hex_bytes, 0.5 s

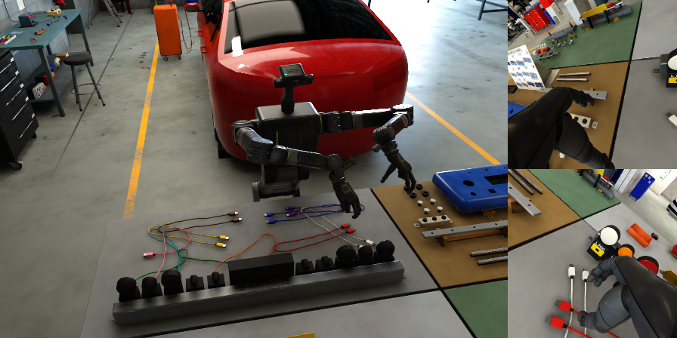R 373 1061 1279, 12 99 6, 42 0 -91, 50, tips 15 15 125, 24 80 126, 6 80 126, -10 41 66, -21 39 60. L 567 976 1333, -9 99 -10, -76 0 65, 96, tips 15 12 123, 24 -105 124, 6 -106 125, -10 -40 66, -21 -39 60. Base. Camera 1191, -2 55 84, 100 3 0

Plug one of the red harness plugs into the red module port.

8487FB8EB80F7C0729A8B7FF89780380177A7FE8037818018008008008008008007FE7FB802800800800000800800800800800800800800800800800800800800800800800800
